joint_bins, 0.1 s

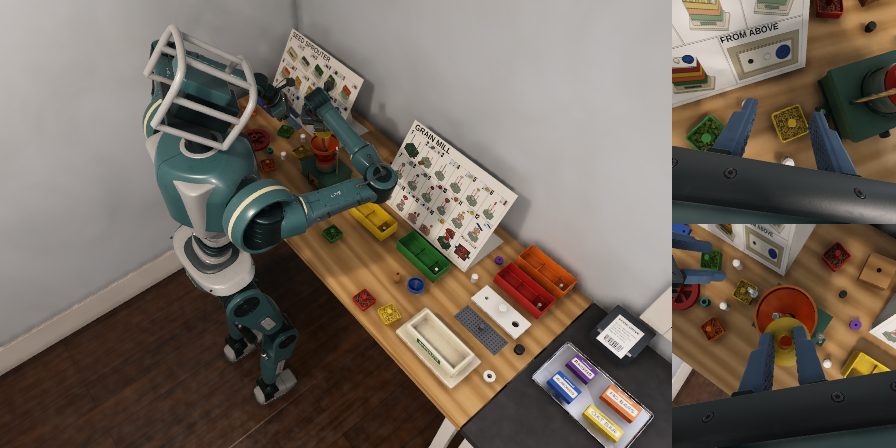R joints 84 14 -77 103 -112 82 42, 454 77 283, 34 34 -88, 71 -71 0, 20. L joints 95 71 -117 112 -108 35 19, 492 286 145, 49 -29 -82, -50 -87 0, 53. Torso joints 491. Base. Camera -276 -902 1371, 38 48 -79, 78 -63 0

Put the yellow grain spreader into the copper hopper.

130 124 124 123 125 122 129 2 128 128 128 128 128 128 127 122 128 128 128 128
